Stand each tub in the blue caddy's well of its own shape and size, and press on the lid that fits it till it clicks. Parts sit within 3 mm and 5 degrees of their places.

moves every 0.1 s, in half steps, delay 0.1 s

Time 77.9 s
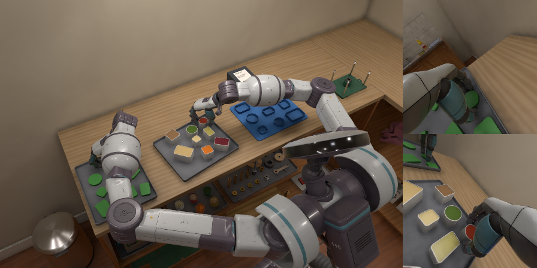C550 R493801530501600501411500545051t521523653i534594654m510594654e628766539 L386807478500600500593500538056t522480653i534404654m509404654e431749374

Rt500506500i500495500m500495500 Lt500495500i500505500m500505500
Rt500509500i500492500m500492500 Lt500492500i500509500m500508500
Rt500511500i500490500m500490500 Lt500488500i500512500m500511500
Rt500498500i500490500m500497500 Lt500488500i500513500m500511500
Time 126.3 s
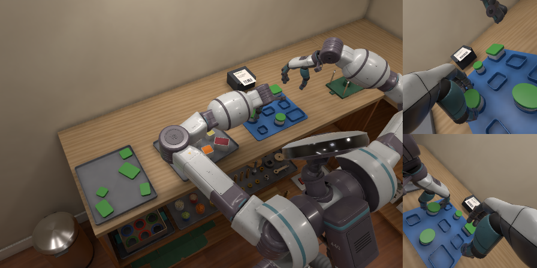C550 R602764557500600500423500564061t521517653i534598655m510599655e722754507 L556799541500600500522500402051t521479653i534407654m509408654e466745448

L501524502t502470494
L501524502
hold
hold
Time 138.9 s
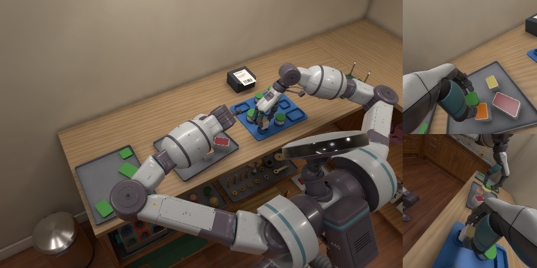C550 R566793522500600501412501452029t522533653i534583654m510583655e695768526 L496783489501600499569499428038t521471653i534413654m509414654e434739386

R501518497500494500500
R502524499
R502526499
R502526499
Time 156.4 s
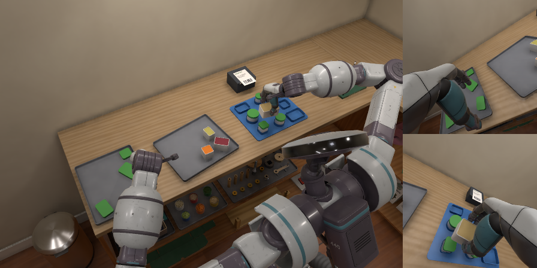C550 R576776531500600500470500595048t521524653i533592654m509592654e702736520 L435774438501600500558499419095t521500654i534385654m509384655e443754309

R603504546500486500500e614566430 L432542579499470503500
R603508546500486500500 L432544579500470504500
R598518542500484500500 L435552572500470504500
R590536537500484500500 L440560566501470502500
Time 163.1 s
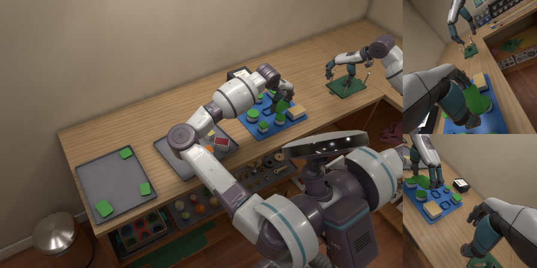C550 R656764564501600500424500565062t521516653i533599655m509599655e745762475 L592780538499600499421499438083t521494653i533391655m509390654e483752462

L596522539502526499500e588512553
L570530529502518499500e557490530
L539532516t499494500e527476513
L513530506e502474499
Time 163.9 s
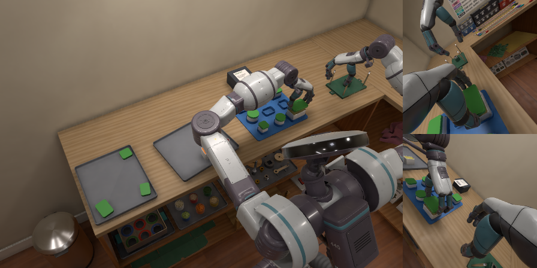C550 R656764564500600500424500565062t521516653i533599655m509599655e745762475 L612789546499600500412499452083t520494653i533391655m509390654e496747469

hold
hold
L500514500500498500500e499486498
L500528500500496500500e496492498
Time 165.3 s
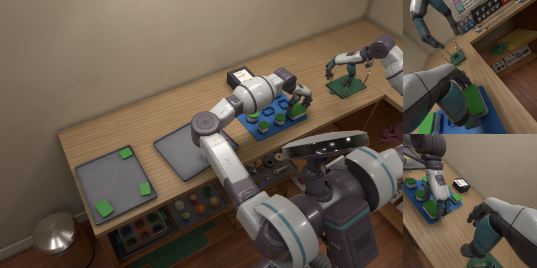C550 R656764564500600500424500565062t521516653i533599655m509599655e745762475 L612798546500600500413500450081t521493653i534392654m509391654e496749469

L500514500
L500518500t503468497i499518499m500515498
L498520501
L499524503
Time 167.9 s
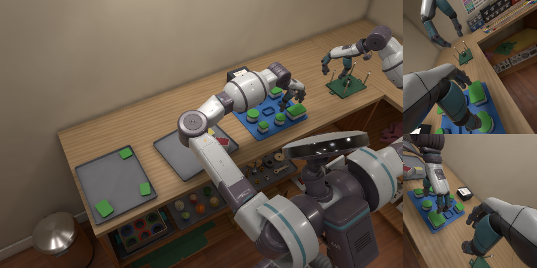C550 R642753559500600500417500556042t521527653i534590655m509590654e739757485 L594782536499600501422500437092t521498653i534386655m510385655e479737457

R405502470500480500500t500499500m500501500 L402498444497482499500e414490424
R407500469501480502500 L405500444498482501500e419490421
R406498467499478503500 L404498442498480501500e424494418
R405500470498478501500i500501500 L402500444498480501500e426496414
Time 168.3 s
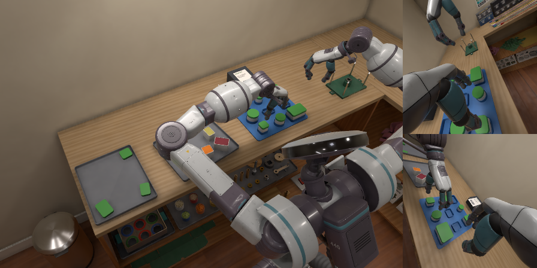C550 R621753552501600500409500542044t521526653i534590655m509591654e733752495 L573781524500600500432500427092t521498653i534386655m510385655e461735440

R405500470498480501500 L402502444498480501500e433498413
R405502470498480501500e452482552 L402502444498480501500e435496409
R406500472500480500500 L402500444498482501500e440498403
R408502471500480500500 L402500444498482501500e444506401
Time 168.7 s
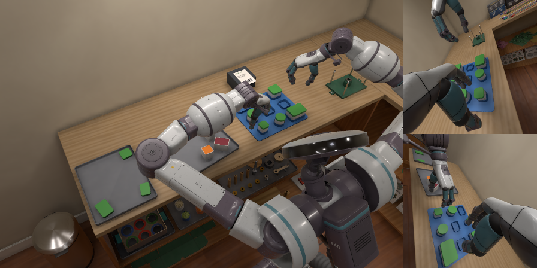C550 R601753546501600500404501528044t521526653i534591655m509591654e722747506 L552781511500600500443500418092t521498653i534386655m510385655e447734419

R405500470501480502500 L402500444498480501500e450508399
R404500469499480503500 L402500444498480501500e455508396
R407500469498480501500 L404500442498480501500e461508394
R406500472500480500500 L404500442498482501500e465508389
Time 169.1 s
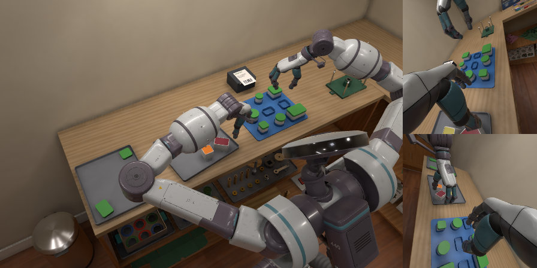C550 R581753539501600500401501513044t521526653i534591655m509591654e708742517 L531781499500600500456500410092t521498653i534386655m510385655e437737396

R405500470501480502500 L402500444498482501500e473508391
R406502467499480503500 L402500444497480499500e478514391
R407500469498480501500 L404500442497480499500e483518392
R406498472500480500500 L402498444500480500500e491520392
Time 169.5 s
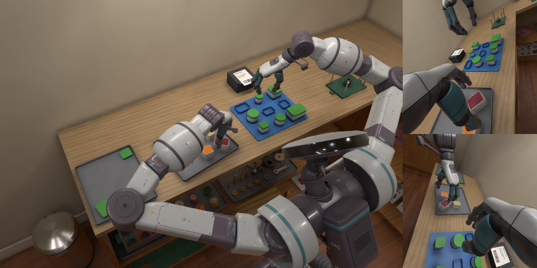C550 R560753532501600500400501498044t521526653i534591655m509591654e692738526 L511781487500600500470500405092t521498653i534386655m510385655e432740372

R405500470501480502500 L402500444499480503500e493520393
R405502470501480502500 L401502442498480501500e501516393
R407500469501480502500 L402500444498480501500
R408502471500480500500 L404502442498480501500
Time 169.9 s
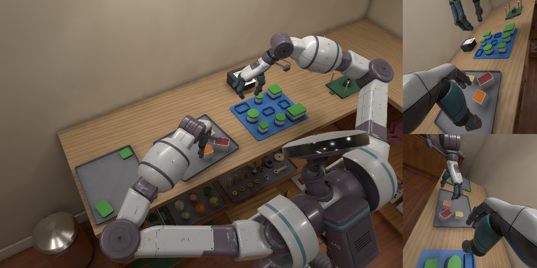C550 R540753526501600500402501483044t521526653i534591655m509591654e672735533 L490781474500600500484500401092t521498653i534386655m510385655e432744348

R406500472500480500500 L404500442498482501500
R405504470500480500500e402492517 L402500444500482500500
R407512469499478503500e404500513 L402500444500480500500
R412524470499480503500e409508510 L404500442498480501500
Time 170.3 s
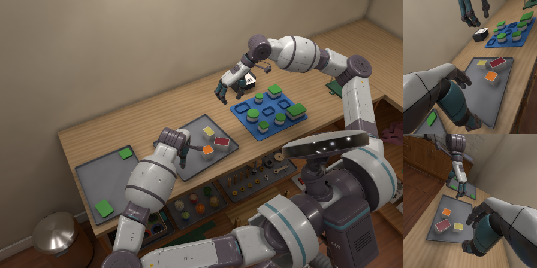C550 R522754520501600500405501470044t521526653i534591655m509591654e656734537 L471781464501600500497500400092t521498653i534386655m510385655e434748333

R420544475500480500500e418518509 L404500442498480501500e525516425
R429558479501480502500e428526506 L402500444499480503500e526512429
R443576482501480502500e445538507 L404508442499480503500e526514433
R461588487501480502500e457550506 L408520445498480501500
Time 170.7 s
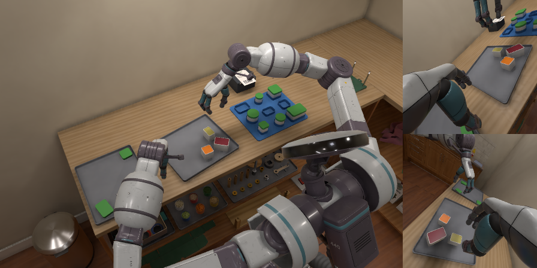C550 R504766514501600500411501454044t521526653i534591655m509591654e634739539 L448782450500600500513500401092t521498653i534386655m510385655e441753313

R474590493501480502500e473552506 L414536450500480500500
R483588496500482500500e479550504 L425554457500482500500
R492574498500490500500e495540503 L450564470499488503500
R498558497498496501500e504530502 L473564484499492503500
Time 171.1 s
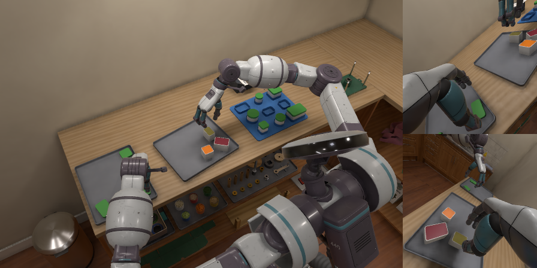C550 R500784513500600501418501443044t521526653i534591655m509591654e630749540 L432792441501600500526499403092t521498653i534386655m510385655e446757303

R502540499 L491548494
R501524502 L499532498
R500512500
L500506500
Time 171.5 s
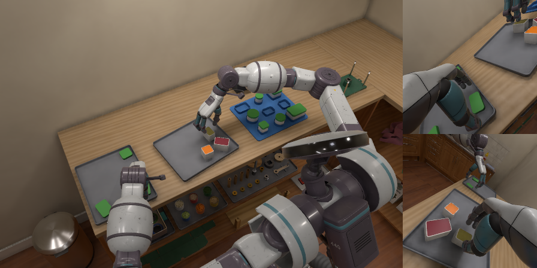C550 R500791513500600500418500443044t521526653i534591655m509591654e630753540 L431800440500600500527500404092t521498653i534386655m510385655e447757301

hold
hold
R502510499502498499500 Lt500498500m500502500
R501522497 Lt500494500i500504500m500505500
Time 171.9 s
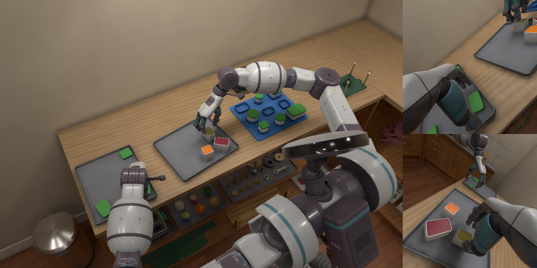C550 R500791513500600500418500442044t521526653i534591655m509591654e630753540 L431800440500600500527500404092t521498653i534386655m510386655e447757301

R501536497 Lt500491500i500507500m500508500
R499542498 Lt500489500i500510500m500510500
R500538500 L500502500t500495500i500510500m500505500
R500526500 L500502500500502500500t500496500i500504500m500505500
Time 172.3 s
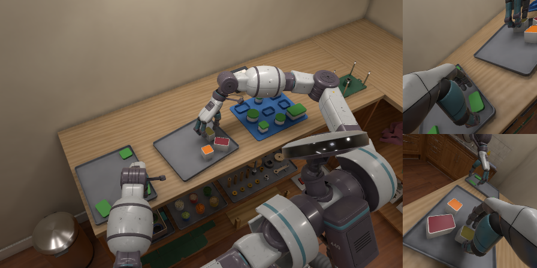C550 R500799512501600501419501442044t521526653i534591655m509591654e630757540 L431800440500600500527500404071t521487653i534396655m509396655e447757301

R502514499e500500500 L500502500t500496500i500504500m500504500
L500502500t500498500i500501500m500502500
L500504500t500496500i500502499m500502499
L498504501500502500500t500499500i500501500m500501500
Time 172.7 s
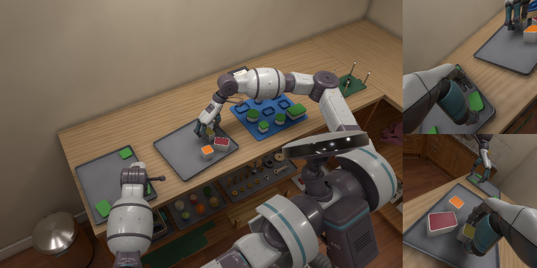C550 R500801512501600501419501442044t521526653i534591655m509591654e631757540 L431801440500600500526500404065t522484653i534400655m509399654e447757301

L498504501t500497500i500502500m500502500
L500504500t500501500i499500500m500501500
L500506500t500501500i499500500
L500506500500502500500i500499500
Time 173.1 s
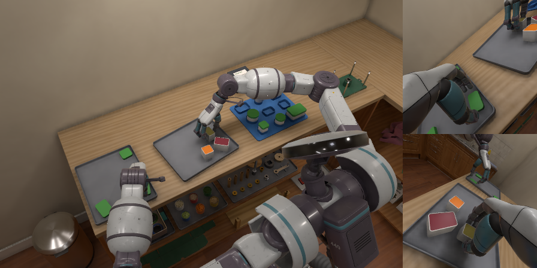C550 R500801512501600501419501442044t521526653i534591655m509591654e631757540 L431802440500600500526500403062t522483653i533401655m509400654e447758301

L500514500
L500524500
L500526500
L499520498
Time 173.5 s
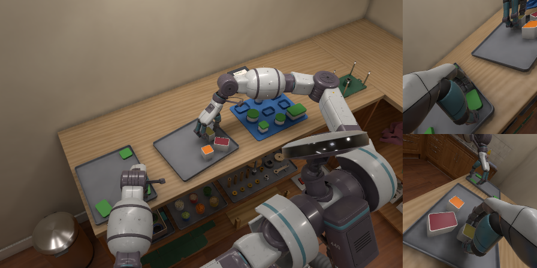C550 R500801512501600501419501442044t521526653i534591655m509591654e631757540 L431806440500600499525499403063t521484653i534400655m509401654e447758301

L500510500
hold
hold
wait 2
Rt500501500i500498500m500499500 Lt500498500i500502500m500501500
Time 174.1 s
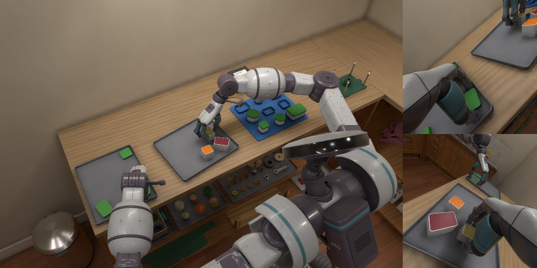C550 R500801512501600501419501442044t521526653i534591655m509591654e631757540 L431807440500600500525500403063t521484653i533400655m509401654e447758301

Rt500505500i500495500m500495500 Lt500495500i500505500m500505500
Rt500508500i500491500m500492500 Lt500491500i500509500m500508500
Rt500510500i500490500m500490500 Lt500488500i500512500m500510500
R498500501t500499500i500489500m500489500 Lt500501500i500512500m500499500
Rt500505499i499497499m500498499 Lt500498499i500500499m500501499
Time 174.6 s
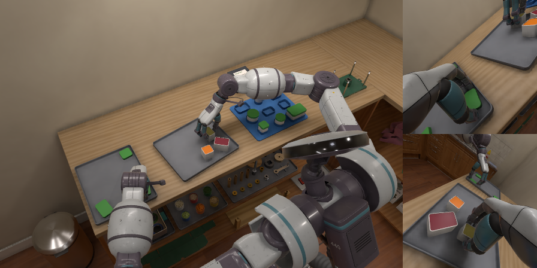C550 R500801512500600501419501442032t521531654i534583655m509583655e631757540 L431807440500600500525500403055t521481654i534405655m509406655e447758301

Rt502520495i498493497m500494497 Lt500495499
Rt504535489i498489495m499491494 Lt501492499i499500499m500503499
Rt504536488i498485495m499487494 Lt501494500m500503500
Ri498482495m499484494 Li500503500
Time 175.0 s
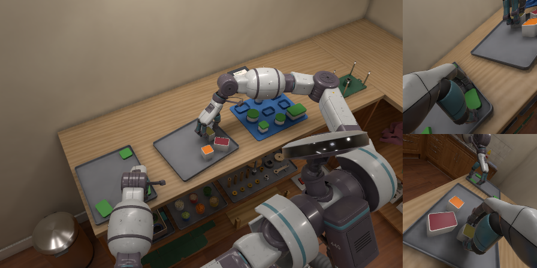C550 R500801512501600501419501442030t522533653i534583655m509583654e630757540 L431807440500600500525500403056t521481653i534404654m509406654e447758301

hold
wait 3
R500496500 L500502500
R500482500 L500490500
R500466500 L500472500
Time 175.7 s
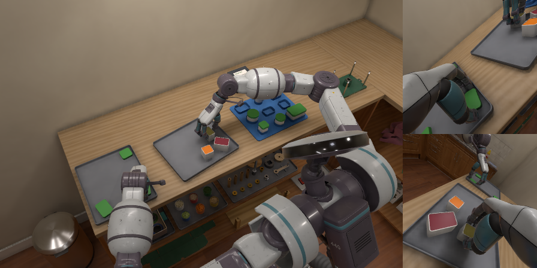C550 R500800512501600501419501442030t522533653i534583655m509583654e631757540 L431807440500600500525500403055t521481653i534405654m509406654e447758301

R501442502500502500500 L504444502500506500500
R505424504500508500500e509458499 L509422506500512500500
R521432510500520500500e531456500 L526414519500516500500
R541454519500530500500e557466500 L545418533500518500500
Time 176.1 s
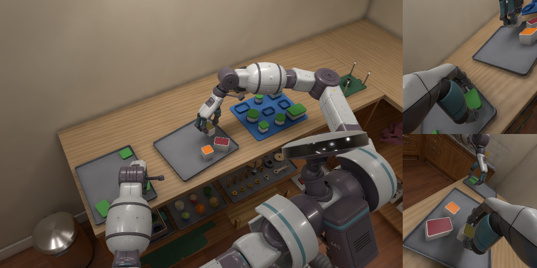C550 R501787513500600501416501446030t522533653i534583655m509583654e633750540 L432794441500600500519500402055t522481653i534405654m509406655e445756304

R553474528500536500500e577474498 L563436550499520498500
R556484533500536500500e578476496 L574456560499520498500
R558492532500536500500e577486494 L579478564500520500500
R557492530500536500500e577484491 L581490564500520500500e477478569
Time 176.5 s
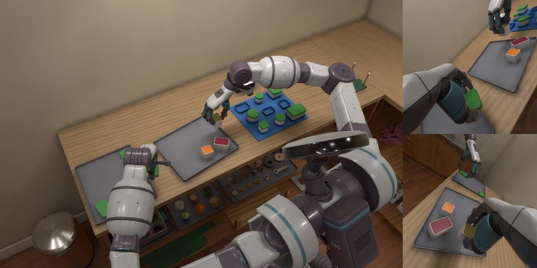C550 R512782519501600501405501469030t522533653i534583655m509583654e649745539 L446782452500600500505500400055t522481653i534405654m509406655e439753317

R559496529500536500500 L583496563499520498500e475476573
R558496532500536500500 L583496563500520500500
R560500531500536500500 L583502563500520500500
R558500532500536500500 L584502565502520499500
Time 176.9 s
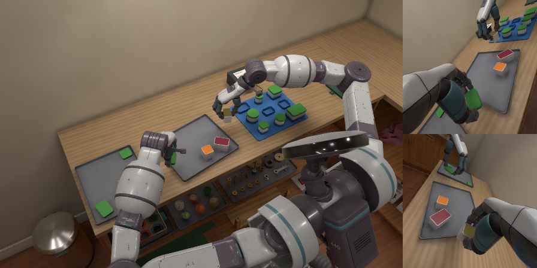C550 R525781526501600500400501496030t522533653i534583655m509583654e665743537 L464781465499600499490499401055t522481653i534405654m509406655e434748333

R558498532500536500500e565492483 L582500566502520499500e485478585
R560498531500536500500e561490480 L581500564502520499500
R560498531500536500500e558492480 L583498563500520500500
R559500529502536499500 L585500562500520500500
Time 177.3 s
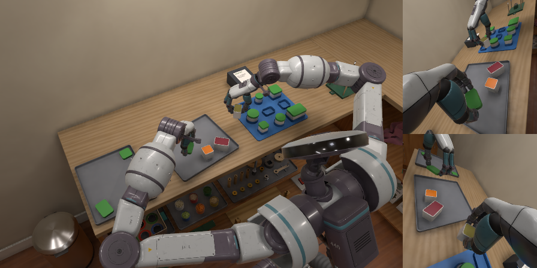C550 R537781532500600500403500524030t522533653i534583655m509583654e678742532 L481781479499600499475499403055t522481653i534405654m509406655e431744353

R557500530502536499500 L584500565502520499500
R558500532500536500500 L581502564501520497500
R558500532500536500500 L581500564502520499500e508488599
R560500531502536499500 L583500563502520499500e514486600
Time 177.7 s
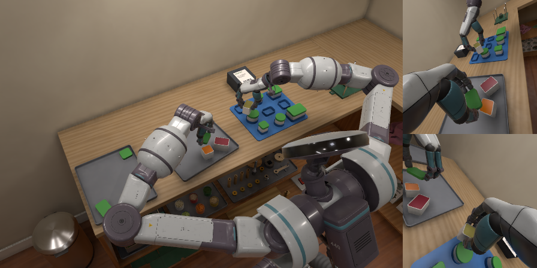C550 R550781539500600500413500549030t522533653i534583655m509583654e689743528 L499781493500600499460499408055t522481653i534405654m509406655e432741375

R559500529501536497500 L583498563502520499500e517488598
R557502530499538498500 L583500563500520500500e522490602
R557506530500536500500 L583500563500520500500e527490602
R558510532502536499500 L583500563502520499500e533498600
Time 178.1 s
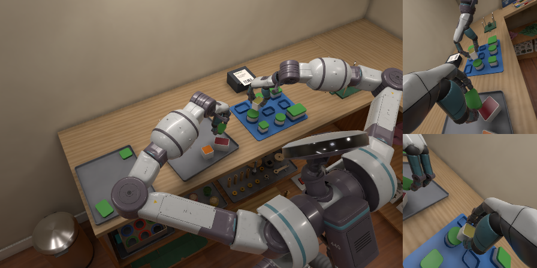C550 R562782546500600499430500571030t522533653i534583655m509583654e698743524 L517781507499600499447499415055t522481653i534405654m509406655e437738397

R557514530501536497500 L582500562502520499500e533502593
R549518525501532497500e524504485 L577500558502518499500e539500587
R539530520502520499500 L564500549502512499500e533498571
R527540513502510499500 L551500539502506499500e531492556
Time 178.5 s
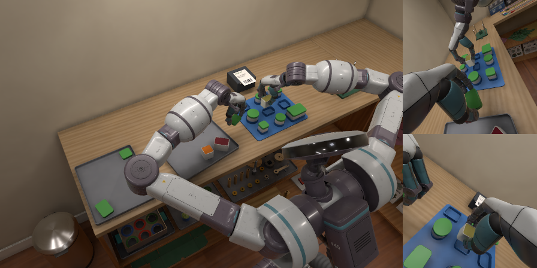C550 R574785552500600500449500586030t522533653i534583655m509583654e704745520 L534781520500600499436499423055t522481653i534405654m509406655e444738416

R516540506 L528510522e518500531
R504526502500500500500 L510514508
R499514498 L497514499
hold
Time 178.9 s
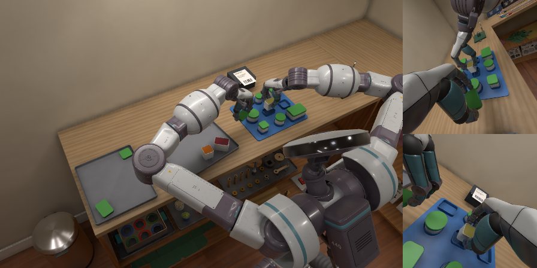C550 R577792554500600500452500588030t522533653i534583655m509583654e705746519 L540782524500600499435499424055t522481653i534405654m509406655e447738420

hold
hold
R499510498
R498520497501498502500
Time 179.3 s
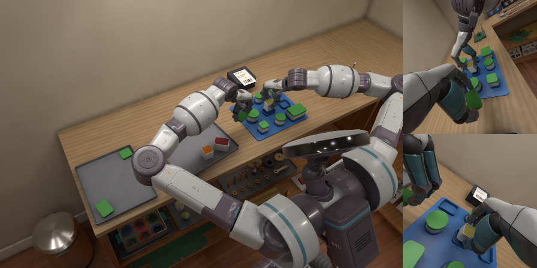C550 R577793554500600500451500587030t522533653i534583655m509583654e706747519 L539783524500600500435500424055t522481653i534405654m509406655e446739420

R499526498 L500500500
R502524499
R502522499
R500520500
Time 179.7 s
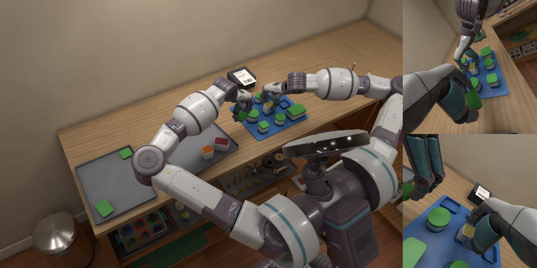C550 R577798553500600500451500587030t521533653i534583655m509583654e706749519 L539783524500600500435500424055t522481653i534405654m509406655e446739420

R500512500
hold
hold
Rt501517496i499490498m500492497
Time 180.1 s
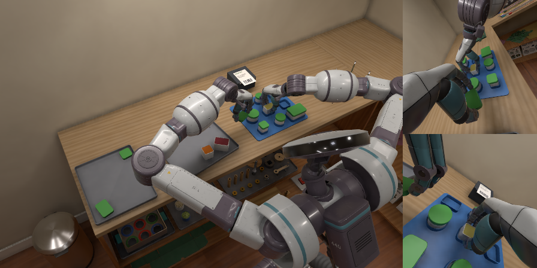C550 R577800553499600500451500587030t522533653i534583655m509583654e706750519 L539783524500600500435500424055t522481653i534405654m509406655e446739420

R500498500t499500500i500499500m500499500
Rt500499500i500501500m500501500
hold
Rt500500499i500501500m500501500
Ri500501500
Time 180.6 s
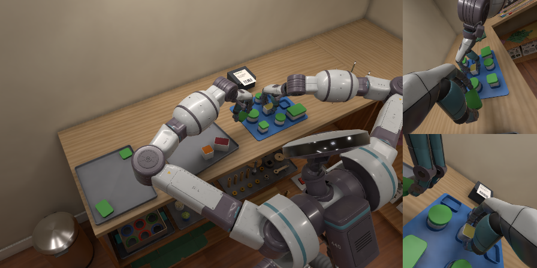C550 R577800553499600500451500587035t521530653i534585655m509585655e706750519 L539783524500600500435500424055t522481653i534405654m509406655e446739420

Rt500496500i500505500m500505500
R500496500t500494500i499507499m500507499
R500484500t500495501i499505500m500505500
R500466500t500498501i500501500m500501500
R500438500500496500500t500501500
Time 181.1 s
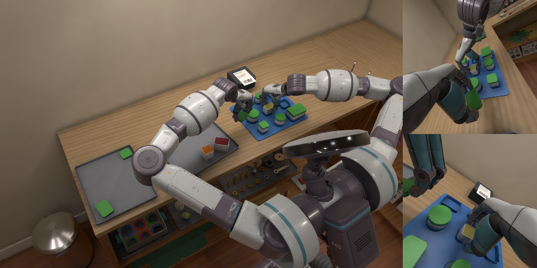C550 R577798553499600500451499587046t521525653i533591655m509591654e706749519 L539783524500600500435500424055t522481653i534405654m509406655e446739420

R503416501500492500500e501472494 L503500501
R512404504500488500500e508470490 L514500510500504500500
R523400509499486498500e513472487 L529502524501508502500
R540408517499484498500 L553506542500514500500
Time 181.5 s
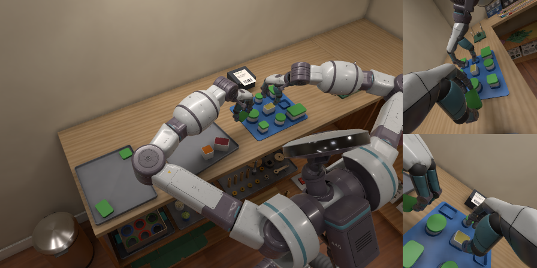C550 R578782554499600501446499584044t521526653i534590655m509590654e707744518 L540783525500600500434500425055t522481653i534405654m509406655e447738421

R556418524500482500500 L574506557500520500500
R575440528500484500500 L585508567500524500500e563512588
R590458533500484500500 L588508567501524502500e575506592
R597478533498484501500 L588508567501524502500e575514585
